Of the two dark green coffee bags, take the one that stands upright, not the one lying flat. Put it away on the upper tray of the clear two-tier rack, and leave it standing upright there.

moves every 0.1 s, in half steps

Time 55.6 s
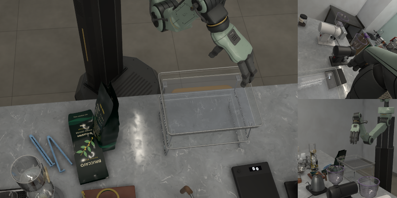C559 R575750434500600500578500438115t519487648i527625649m505626650r484626645e527762496

hold
R492504499500504498500
R478510499499512492500
R462512499501522488500
R447514498500528484500
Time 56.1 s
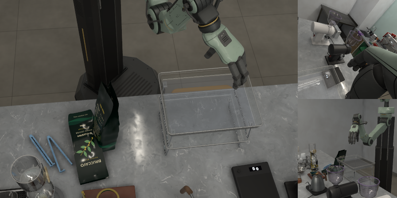C559 R570752434507600499570495429115t519487648i527625649m505626650r484626645e524767497

R441512497500530482500
R441508499500532480500
R441500499500532480500
R442496501500532482500
R440492501500532482500
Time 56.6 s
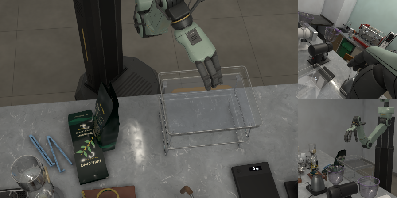C559 R554753434525597493543483411115t519487648i527625649m505626650r484626645e512778501

R438490504498532482500
R438488504498530482500
R438486504500530480500
R438486506500532480500
R438484508498532480500
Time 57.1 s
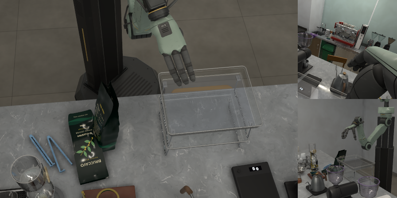C559 R537749434539590481510476404115t519487648i527625649m505626650r484626645e503785504

R438484508498530480500
R439484510498530480500
R437486512498530480500
R437488512498530480500
R437494512498530480500
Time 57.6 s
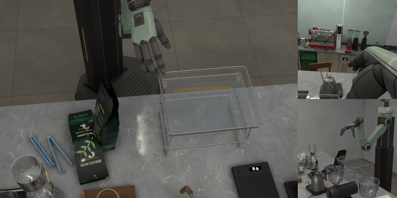C559 R520745437549580466477474406115t519487648i527625649m505626650r484626645e494791509

R439496514496530480500
R437502516496530480500t500501500r500497500
R437506516496530480500t500508502i500496501m500498500r500494500
R437512516496532480500t500501500i500498500r500499500
R438520518496532480500t500502501i500496501m500495500r500498500
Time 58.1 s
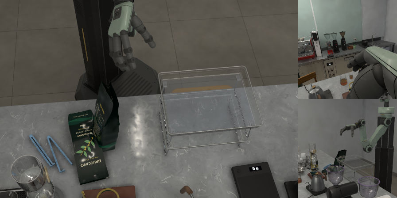C559 R503746440551568447446478419113t519491648i527622650m505624650r484623645e488798517

R440528520495530478500t500504500i500495500m500495500r500496500
R438538522495530478500m500495500
R438548524494530481500t500505500i500496500m500495500r500495500
R440558524494530481500t500504500i500496500m500495500r500495500
R442568523493528479500t500504500i500495500m500495500r500495500
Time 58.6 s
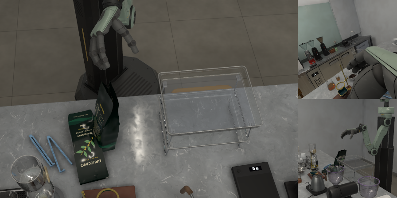C559 R485758445546555430422487439099t520498649i527615650m505616650r484615645e485811539

R444574523494528481500t500504500m500495500r500495500
R449582525494526483500t500504500i500496500m500495500r500495500
R453588524494526483500t500504500i500496500m500495500r500496500
R458584519494522485500t500507500m500498500
R470566516497516488500t500517500i500491500m500495500
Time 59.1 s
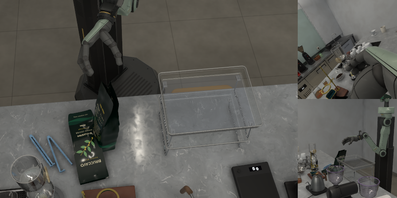C559 R472780451537544418409498458085t520505649i527608650m505610650r484609645e488819571

R483542510499510492500t500501500i500499500m500499500
R492518503t500496500i500501500m500499500
R498506498500502500500
hold
hold
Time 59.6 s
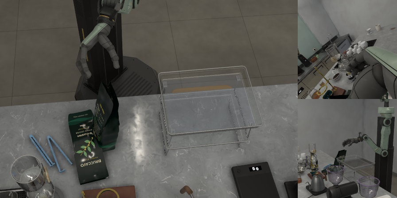C559 R470783452535542416408500462084t520505649i527608650m505608650r484609645e489819577

R503512494
R506526483
R509540475
R512548470t500501500i500499500m500498500r500498500
R512552470t500504500i500496500m500495500r500495500
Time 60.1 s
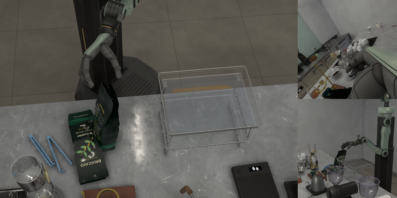C559 R473793446535542416408500461083t520505649i527607650m505607650r484608645e489819579

R512552470t500505500i500494500m500493500r500493500
R512552470t500508500i500492500m500492500r500492500
R512552470t500509500i500491500m500491500r500491500
R513550472t500510500i500489500m500489500r500490500
R511546474t500510500i500489500m500489500r500489500
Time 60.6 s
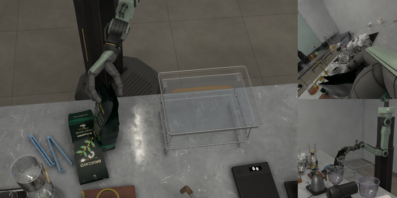C559 R476807438535542416408500461057t520517649i527594650m505593650r484595645e489819579

R507534479t500509500i500489500m500489500r500489500
R504522487t500509500i500489500m500489500r500488500
R501512494t500510500i500494500m500494500r500489500
Rt500510500i500494500m500495500r500495500
Rt500501500i500497500m500499500r500495500
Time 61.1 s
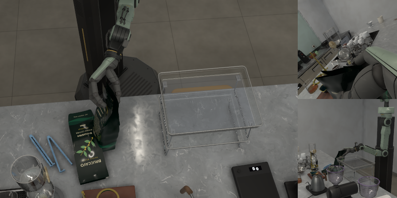C559 R477812435535542416408500461031t520531649i527581650m505581650r484580645e489819577

Rt500504498i500494499m500496499r500494500
Rt499502500i500497500m500497500r500497500
Rt500505500i500495500m500495500r500496500
Ri500496500m500496500
Rt500505500m500496500
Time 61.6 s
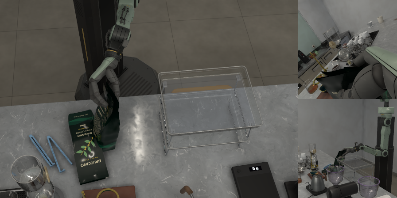C559 R477812435535542416408500461021t520535649i527574650m505575650r484575646e489819577

Rt500501500i500499500m499500500r500497500
Rt500507498i500496499m500499499r500494500
Rt501512497i500492498m500497499r500494500
Rt501515496i500491498m500495499
Ri500494498
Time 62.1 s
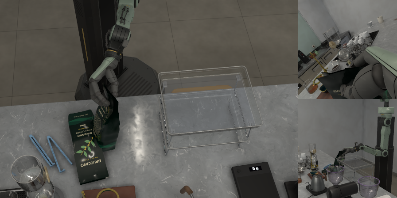C559 R477812435535542416408500461003t520547646i527567648m505571649r484570646e489819577

Ri500496499m500497499r500497499
Rt500506498m500497499r500496499
Ri500495499
Rt500507498
Ri500494498
Rm501497500r500497500
Rt501508498
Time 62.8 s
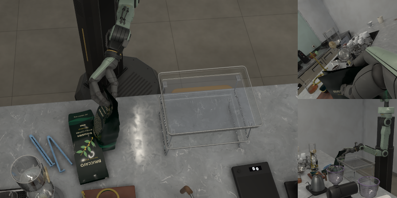C559 R477812435535542416408500461002t520547647i527566649m505570649r484567646e489819577

R501498494
R500496486i499494498m500497499r500497499
R498492480t501509497i499493498m500496499
R497486476
R497476478
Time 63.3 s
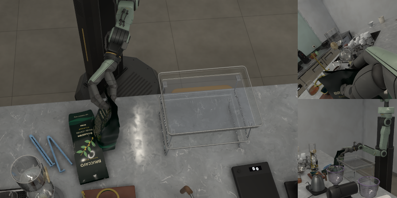C559 R476809430535542416408500461002t520547647i527566649m506568649r484565646e489819573

R498470482t501510497i500492498r500498500
R499460490m500496499
R502458498t502510497
R502460502i500493498r500497499
R500470504t503511496m500496498
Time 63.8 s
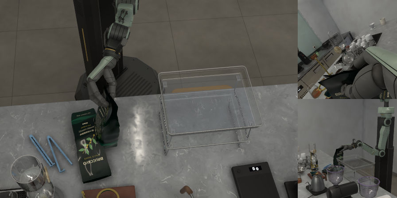C559 R476801428535543417408500461000t518547647i527565650m505567650r483564646e489819566

R500482504i500492497
hold
hold
Rr501498500
hold
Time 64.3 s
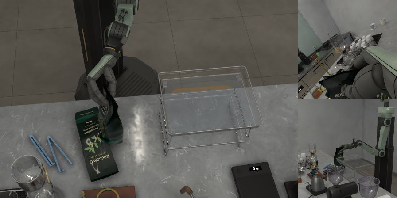C559 R476799428535542416408500461000t518547647i528564649m505567649r484563646e489819566

hold
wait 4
R498488500500506500500
R494480499500512500500
R494476499498514500500
R496476499500514500500
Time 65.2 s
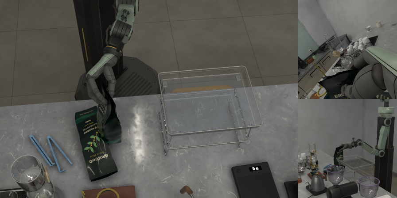C559 R475796428529542414405500468000t518547647i528564649m505567649r484563646e489818564

R496476499500514500500
R494474499500514500500
R494476501500514500500
R496478500500512500500
R498486500498508500500
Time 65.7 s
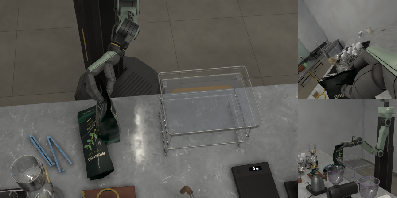C559 R473791427518543411402500481000t517547647i528564649m505567649r484563646e490817558

hold
R500496504500500500500
R500496504
hold
hold
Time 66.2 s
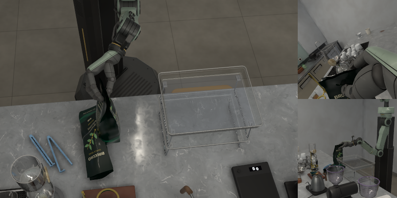C559 R473790427516542411402499482000t517547647i528564649m505567649r484563646e490817558

hold
hold
R500496504
hold
hold
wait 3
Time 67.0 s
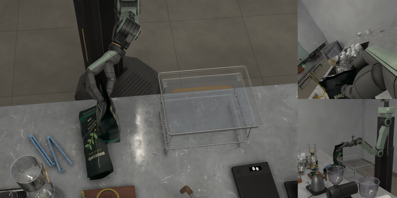C559 R473790427516542411402500482000t517547647i528564649m505567649r484563646e490817558

hold
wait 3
R494484501
R486472500t504517494i499490496m501494498
R482464498t505518494i499489496
R482460498t505519493
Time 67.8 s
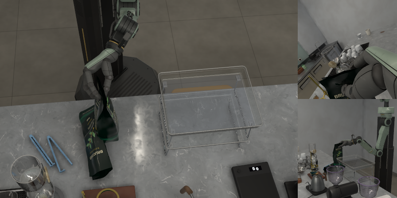C559 R470786426516542411402500482000t517548647i528564649m506567650r484563646e490816555

R482458498
R480458499t505519493i499488495m500493497r500498499
R481458496
R480460499r500498499
R482466498t505520493
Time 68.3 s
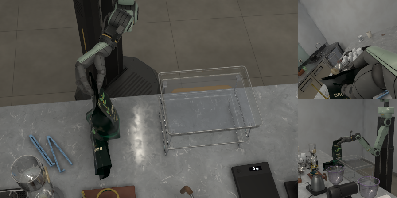C559 R465776425517542411402500482000t517548647i528564650m505567650r484562646e488814547

R486470500
R492480501
Ri499487495
Rm501492497r500498499
hold
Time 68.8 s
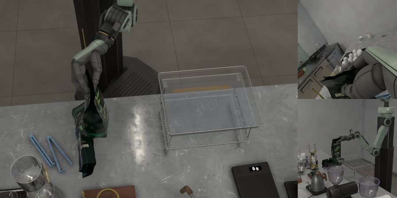C559 R463773424516543411402500482000t517548648i528564650m505567650r483562646e487813544

Rr500497499
hold
Rt505521492
hold
hold
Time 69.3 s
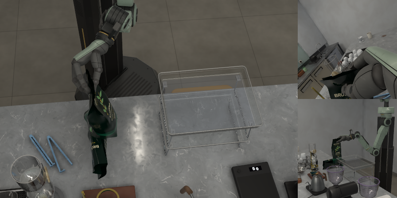C559 R463773424516542411402500482000t517548648i528564650m505567650r483561646e487813544

hold
hold
hold
hold
hold
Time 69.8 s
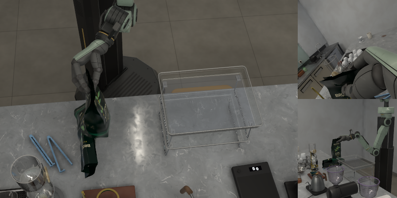C559 R463773424516542411402500482000t516548648i528563650m505567650r483561646e487813544

hold
hold
hold
hold
hold
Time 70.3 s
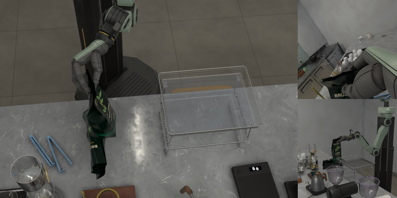C559 R463773424516542411402500482000t516548648i528563650m505567650r483561646e487813544

hold
hold
hold
hold
hold
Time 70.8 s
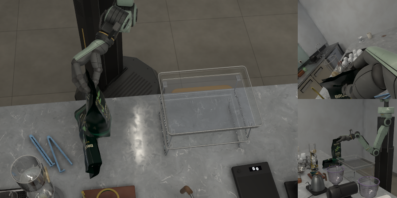C559 R463773424516542411402500482000t516548648i528563650m505567650r483561646e487813544

hold
hold
hold
hold
hold
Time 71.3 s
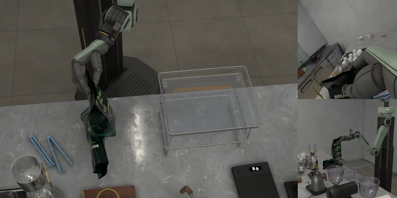C559 R463773424516542411402500482000t516548647i528563650m505567650r483561646e487813544

hold
hold
hold
hold
hold
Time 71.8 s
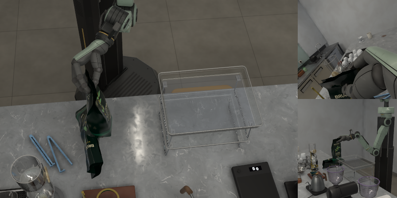C559 R463773424516542411402500482000t516548647i528563650m505567650r483561646e487813544

hold
hold
hold
hold
hold
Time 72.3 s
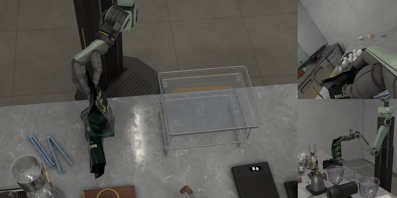C559 R463773424516542411402500482000t516548647i528563650m505567650r483561646e487813544

hold
hold
hold
hold
hold
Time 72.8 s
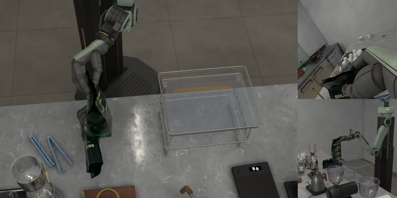C559 R463773424516542411402500482000t516548647i528563650m505567650r483561646e487813544

hold
hold
hold
hold
hold
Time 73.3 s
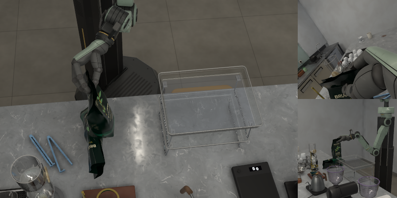C559 R463773424516542411402500482000t516548647i528563650m505567651r483561646e487813544

hold
hold
hold
hold
hold
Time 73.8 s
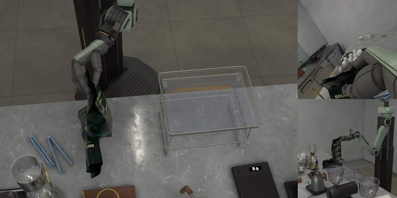C559 R463773424516542411402500482000t516549647i528563650m505567651r483561646e487813544

hold
hold
hold
Rm500491496
hold
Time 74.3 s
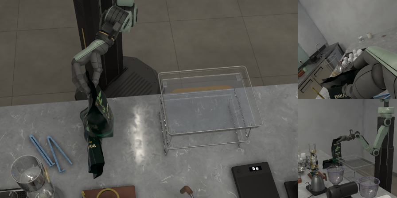C559 R463773424516542411402500482000t516549647i528563650m505567651r483561646e487813544

Ri499487495
hold
Rr501498500
hold
hold
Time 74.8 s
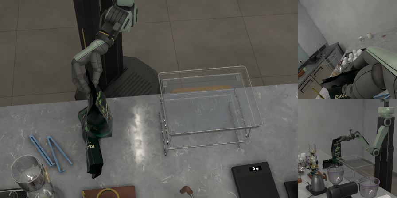C559 R463773424516542411402500482000t516548647i528563650m504567651r484561646e487813544

Rr500498499
hold
Rr500498499
hold
hold
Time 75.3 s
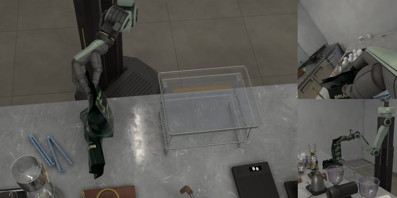C559 R463773424516542411402500482000t516548647i528563650m504566650r483560646e487813544

hold
hold
R494482503
R488468501t507530487i498482492m501489495
R480450499t508532485i497481491m502488494
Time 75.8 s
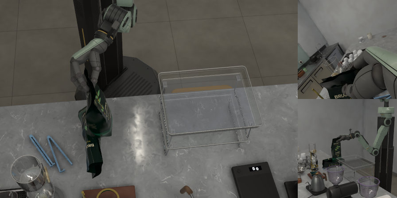C559 R462770424516542411402499482000t516548647i530562650m504566650r483560646e487812542

R475440497
R473430497t508532485
R471430498i492487494
R473430497
R474436499
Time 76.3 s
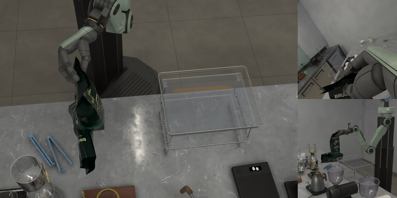C559 R454753422516542411402500482000t514549647i532558649m506568651r483560646e482805528

R474448499i494486493m500486494
R474462499
R480478499
R486498500
R494554501
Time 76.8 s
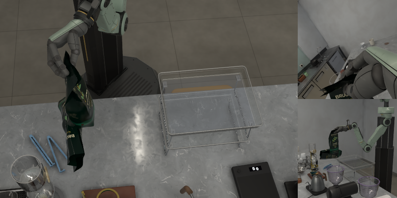C559 R448746421516543411402500482000t513550647i532558649m504567651r483560646e477800521

R498610502
R500634504t510532486
R503578506i494486493
R501468506
R500378504i495484492m502485493
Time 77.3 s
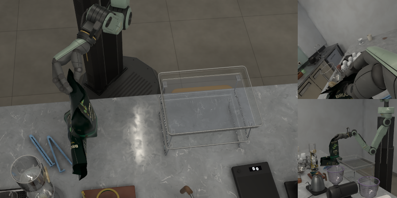C559 R448765421516542411402500482000t511550647i527560649m503568651r483561646e480809536

R500358504t512532485i498482491
R500406502
R500464502i496483492
R500542504
R500602504
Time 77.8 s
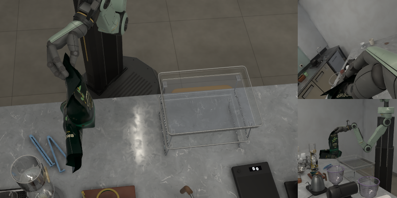C559 R448749421516543411402500482000t511551647i529558649m503568652r483560646e478802524

R500636504m503484493
R500592504
R501484506
R500386504
R500354504r501493497
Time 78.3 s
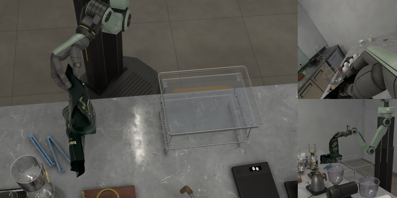C559 R448758421516542411402499482000t511551647i528558649m505569652r483561646e479806531

R500400504
R500458502r501493497
R500536502
R500598504
R500634504
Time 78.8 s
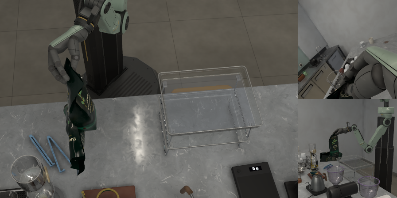C559 R448756421516543411402500482000t511551647i528558649m505569653r483559646e479805529

R500602504
R501494506
R500392504
R500352502
R500394504
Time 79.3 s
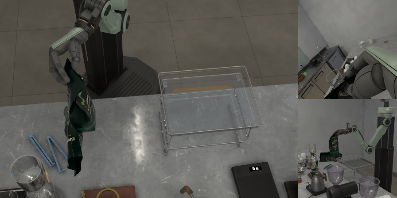C559 R448751421516542411402500482000t511551647i528558649m505569653r483559646e478803525

R500450504
hold
hold
hold
hold
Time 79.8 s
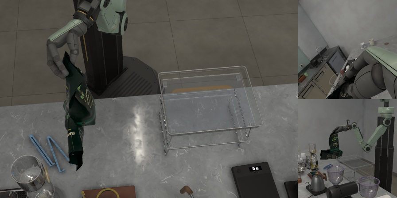C559 R448745421516543411402500482000t511551647i528558649m505569653r483559646e477800521

hold
hold
hold
hold
hold
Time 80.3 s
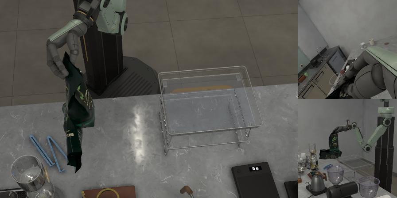C559 R448746421516542411402500482000t511551646i528558649m505569653r483559646e477800521

R500494504
R500490504t512530486
R500464504t512528488i498485493m501484492
R500436504t512527488
R500446504t512526489i499485493
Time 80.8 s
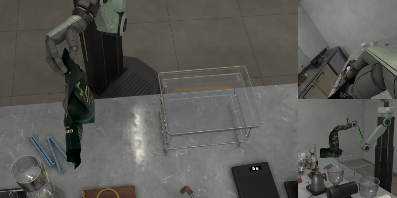C559 R448739421516542411402500482000t508552646i524559649m504569653r483559646e476796516

R500486504
R500546502t514525490m502484493r502495497
R500600502i499486494
R500630504m502485493
R500628504t513525490
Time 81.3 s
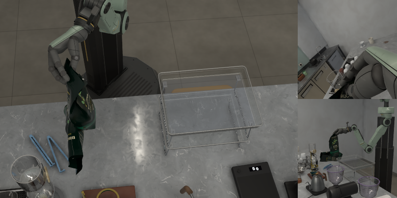C559 R448756421516543411402500482000t509551646i527558649m504569653r484560646e479805529

R501616506r501495498
R501524506
R500416504
R500358502i499487494
R500362502
